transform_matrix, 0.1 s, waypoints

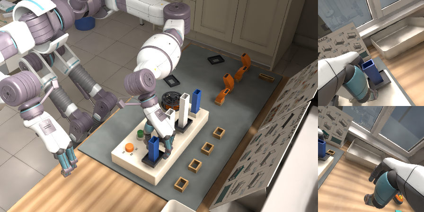R 641 -623 235, 0 0 -100, 97 -26 0, 45, tips 22 26 153, 30 90 155, 6 91 155. L 800 -344 115, 0 -15 -99, -100 5 0, 31, tips 21 -22 153, 22 -91 155, 9 -56 79. Base. Camera 1240 -1025 1077, -40 62 -68, 83 55 1
right matrix: 0.256 0.967 -0.005 0.641 0.967 -0.256 -0.003 -0.623 -0.004 -0.004 -1.000 0.235; gripper: 0.045; thumb: 0.022 0.026 0.153; index: 0.030 0.090 0.155; middle: 0.006 0.091 0.155
left matrix: -0.046 -0.999 -0.004 0.800 -0.988 0.046 -0.150 -0.344 0.150 -0.003 -0.989 0.115; gripper: 0.031; thumb: 0.021 -0.022 0.153; index: 0.022 -0.091 0.155; middle: 0.009 -0.056 0.079
base: 0.000 0.000 0.000

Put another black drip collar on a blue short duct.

right matrix: 0.256 0.967 -0.005 0.642 0.967 -0.256 -0.003 -0.624 -0.004 -0.004 -1.000 0.236; thumb: 0.021 0.026 0.153; index: 0.030 0.090 0.154; middle: 0.005 0.091 0.155
left matrix: -0.046 -0.999 -0.009 0.800 -0.987 0.047 -0.154 -0.344 0.155 0.002 -0.988 0.119; gripper: 0.034; thumb: 0.021 -0.019 0.153; index: 0.021 -0.094 0.155
